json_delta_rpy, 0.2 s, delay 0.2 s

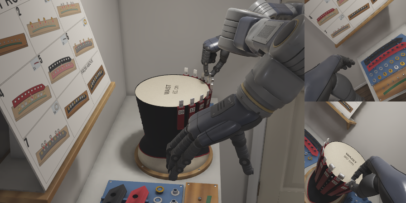R 429 -190 282, 24 8 -97, 94 24 26, 0, tips 16 38 124, 17 55 126, 7 45 63, -10 43 56, -22 41 51. L 430 393 363, 0 0 -100, -100 0 0, 96, tips 15 12 123, 21 -106 124, 4 -106 125, -13 -107 122, -28 -104 102. Base. Camera 445 861 728, 14 -87 -46, -99 -14 -5

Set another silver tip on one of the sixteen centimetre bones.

{"right": {"position": {"x": 0.9, "y": 0.7, "z": -3.5}, "thumb": {"thumb_x": 0.1, "thumb_y": 3.1, "thumb_z": -1.5}, "index": {"index_x": 0.6, "index_y": -3.5, "index_z": -2.0}}}
